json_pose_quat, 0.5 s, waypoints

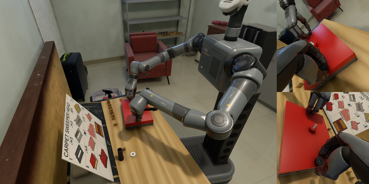R 567 -165 81, 1 0 -100, 56 83 0, 31, tips 17 23 124, 26 70 125, 6 71 124, -13 40 67. L 552 65 76, 1 0 -100, 0 100 0, 14, tips 15 -34 123, 25 -66 124, 6 -63 125, -14 -43 56. Base. Camera 633 766 748, -10 -82 -56, -99 13 -3
{"right": {"position": [0.567, -0.165, 0.081], "rotation": [0.004, 0.292, 0.957, -0.001], "gripper": 0.031, "thumb": [0.017, 0.023, 0.124], "index": [0.026, 0.070, 0.125], "middle": [0.006, 0.071, 0.124], "ring": [-0.013, 0.040, 0.067]}, "left": {"position": [0.552, 0.065, 0.076], "rotation": [0.004, 0.000, 1.000, 0.000], "gripper": 0.014, "thumb": [0.015, -0.034, 0.123], "index": [0.025, -0.066, 0.124], "middle": [0.006, -0.063, 0.125], "ring": [-0.014, -0.043, 0.056]}, "base": [0.000, 0.000, 0.000]}

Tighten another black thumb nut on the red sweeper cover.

{"right": {"position": [0.567, -0.165, 0.076], "rotation": [0.004, 0.293, 0.956, -0.001], "gripper": 0.020, "thumb": [0.017, 0.026, 0.124], "index": [0.025, 0.061, 0.125], "middle": [0.006, 0.063, 0.124], "ring": [-0.014, 0.041, 0.067]}, "left": {"position": [0.551, 0.065, 0.076], "rotation": [0.001, 0.005, 1.000, -0.001], "gripper": 0.000, "thumb": [0.018, -0.059, 0.113], "index": [0.024, -0.054, 0.121], "middle": [0.006, -0.048, 0.118], "ring": [-0.013, -0.043, 0.056]}}
